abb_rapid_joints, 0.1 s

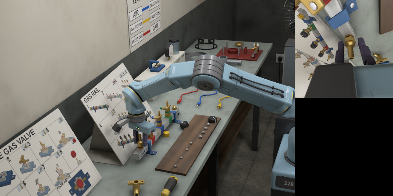R joints 58 60 -42 75 22 71 71, 172 -619 76, 0 -1 -100, 29 96 -1, 32. Torso joints 530. Base. Camera 1588 69 925, -84 -38 -39, -39 92 -5
MoveAbsJ [58.4,59.8,-42.0,74.9,22.5,70.6,70.9], vmax, fine, tool0;
g_MoveTo 31.9;
Set_torso [529.9];
Set_base [0.0,0.0,0.0];

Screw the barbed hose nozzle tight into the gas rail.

MoveAbsJ [61.5,57.7,-34.4,74.3,16.3,67.8,49.1], vmax, fine, tool0;
Set_base [-0.1,0.0,0.0];
